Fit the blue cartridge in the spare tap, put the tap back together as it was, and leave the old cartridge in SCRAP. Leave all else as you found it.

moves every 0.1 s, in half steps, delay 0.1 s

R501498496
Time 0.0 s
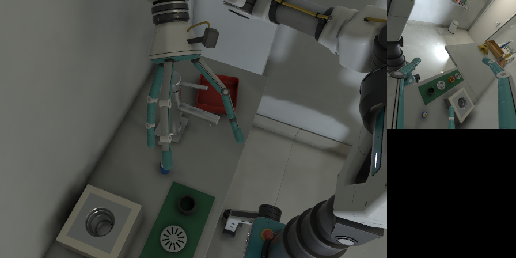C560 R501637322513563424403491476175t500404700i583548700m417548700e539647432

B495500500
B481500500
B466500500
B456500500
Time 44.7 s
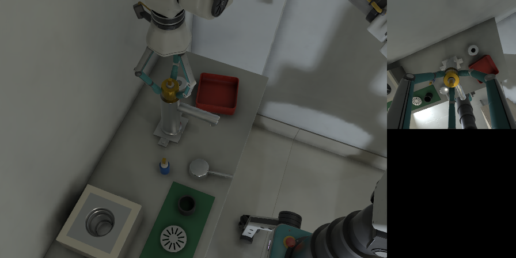C560 R493666374500600500600500500040t500473698i523513699m479514699e562610432

R501498496500654500500i502501500e506482501
R501498496502658500500m499500499
R501498496502658500500t500501500
R501498496500658500500
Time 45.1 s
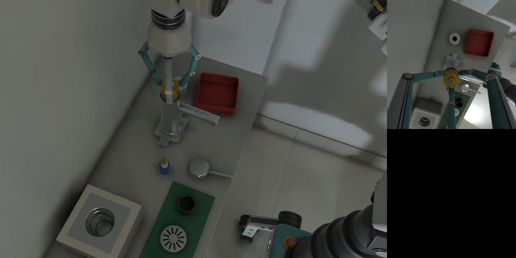C560 R493666374500600500564500423043t500471698i525514699m477514698e563607432

R501498496500658500500e506484501
R502498499500658500500i501501500m498501501
R502496499500658500500t500498501m497501501
R503496497500658500500i501501500m497501501e506478499
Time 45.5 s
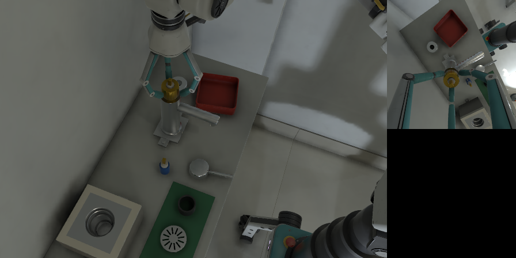C560 R493666374500600500480500402045t500472699i526515699m476515699e563604431

R500498498500658500500
R500498498502658500500t500499500
R501498496500658500500t500499500e506482499
R501498496500660500500
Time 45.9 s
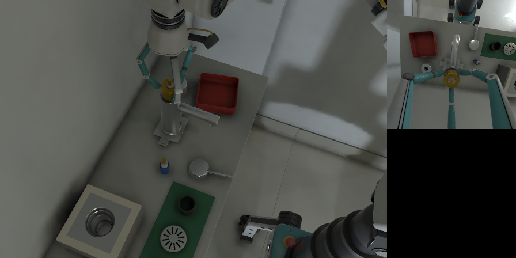C560 R493666374500600500417500445047t500470699i526515699m474515699e564601431

R501496496500660502500m499500500
R503496497501658502500e510478500
R502498499502658500500
R502498499500658500500e509476498
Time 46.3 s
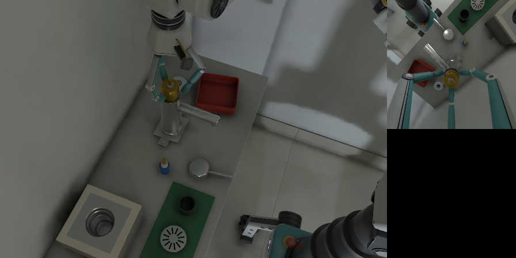C560 R493666374500600501409500542048t500470699i526515699m474515699e565597430

R501498496500658500500
R500496498500658502500e509472496
R501498496500652502500
R502496499500624502500
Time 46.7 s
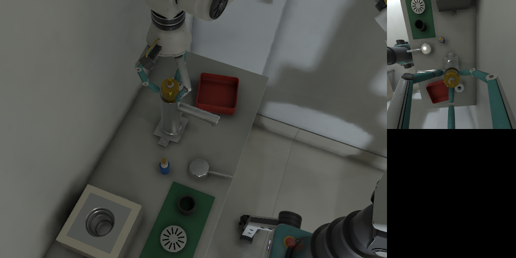C560 R493666374500600500475500597048t500470699i526515699m473515699e566592429

R503498497500588500500t500502500i498499500m502499500
R500498498500552500500t500504500i496498500m504498500
R500498498500526500500t500504500m504498500
Rt500504500i496498500m504498500
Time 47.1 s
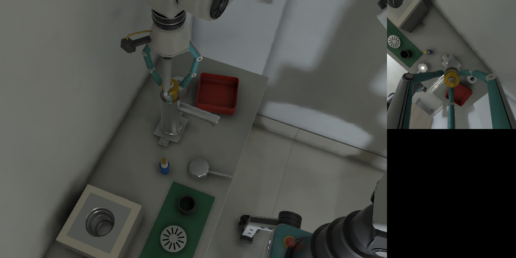C560 R493666374500600500515500599041t500473699i523513699m477513699e566591429

R502498499500492500500t500500501i499500500m501500500
R503498497500448500500t500510497i486492496m514492496
R501498496502400500500t500524491i469482487m530483487e499516506
R501498496502366500500t500527490i467480485m533481485
